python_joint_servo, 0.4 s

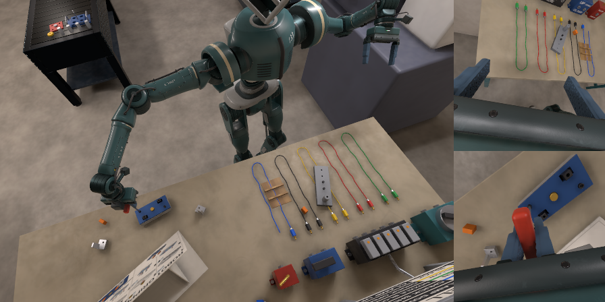R joints 56 100 -78 56 -72 75 166, 218 -760 125, 1 0 -100, 53 85 1, 16. L joints -11 60 53 133 -80 91 10, 343 339 321, 58 -45 -68, -42 -88 23, 110. Torso joints 486. Base. Camera 700 -551 1025, -45 22 -87, 55 83 -7
right.servo_j([0.985, 1.739, -1.368, 0.969, -1.264, 1.309, 2.905])
right.gripper.move(0.016)
left.servo_j([-0.200, 1.044, 0.921, 2.324, -1.395, 1.588, 0.180])
left.gripper.move(0.110)
torso.move(0.486)
base.move(0.000, 0.000, 0.000)

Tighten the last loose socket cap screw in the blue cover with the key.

right.servo_j([0.987, 1.746, -1.347, 0.979, -1.284, 1.327, 2.822])
right.gripper.move(0.000)
left.servo_j([-0.201, 1.043, 0.922, 2.324, -1.395, 1.589, 0.179])
